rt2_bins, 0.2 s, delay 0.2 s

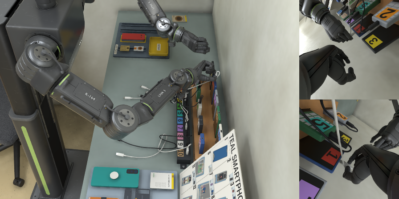R 648 89 184, 97 8 -22, -7 100 2, 1, tips 15 28 91, 16 47 92, 6 37 55, -9 35 49, -18 34 44. L 613 210 233, 96 23 -14, -23 97 0, 6, tips 14 -26 90, 15 -53 92, 5 -37 62, -9 -34 55, -18 -32 50. Base. Camera 492 -991 1109, -7 70 -71, 99 11 0

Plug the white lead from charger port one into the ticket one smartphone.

0 128 128 128 128 128 128 253 128 128 128 128 128 128 128 128 128 128 128 128 128 128 128 128 128 128 128 128 128 236 128 128 128 128 128 128 128 128 128 128 128 128 128 128 128 128 128 128
